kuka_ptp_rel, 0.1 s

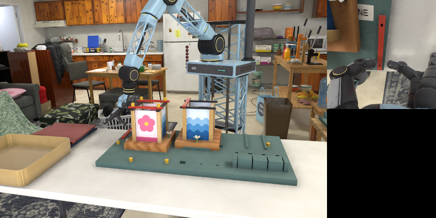R joints 4 51 -3 101 -3 25 58, 732 -85 60, 3 -6 -100, 48 -87 7, 28, tips 0 -27 158, 30 125 157, 0 25 161, -30 123 159. Torso joints 607. Base. Camera 1642 988 542, -71 -64 -27, -66 75 -3

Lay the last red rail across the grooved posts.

PTP_REL {A1 0.00, A2 0.76, A3 -0.03, A4 -0.18, A5 0.06, A6 -0.57, A7 -0.03}
GRIP(28.5)
